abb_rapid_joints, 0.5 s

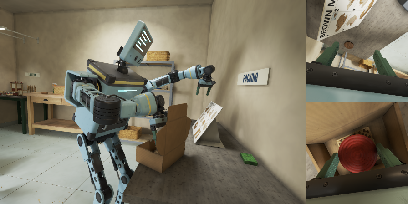R joints 105 19 -87 111 -119 97 -78, 471 -39 99, 33 -7 -94, -20 -98 0, 88. L joints 157 57 -124 67 93 -115 -47, 478 573 332, -25 27 -93, -73 -68 0, 82. Torso joints 412. Base. Camera 831 -684 391, -56 82 -12, 82 57 5
T_ROB_R: MoveAbsJ [105.4,19.0,-87.3,111.0,-118.9,97.2,-78.4], vmax, fine, tool0;
T_ROB_R: g_MoveTo 88.0;
T_ROB_L: MoveAbsJ [157.0,56.6,-124.1,66.9,93.2,-115.1,-46.7], vmax, fine, tool0;
T_ROB_L: g_MoveTo 82.4;
Set_torso [411.7];
Set_base [0.0,0.0,0.0];

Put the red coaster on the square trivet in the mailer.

T_ROB_R: MoveAbsJ [99.8,18.8,-92.6,107.9,-126.3,91.2,-78.2], vmax, fine, tool0;
T_ROB_R: g_MoveTo 82.2;
T_ROB_L: MoveAbsJ [157.0,56.6,-124.1,67.0,93.2,-115.1,-46.6], vmax, fine, tool0;
Set_base [0.2,-0.1,0.0];
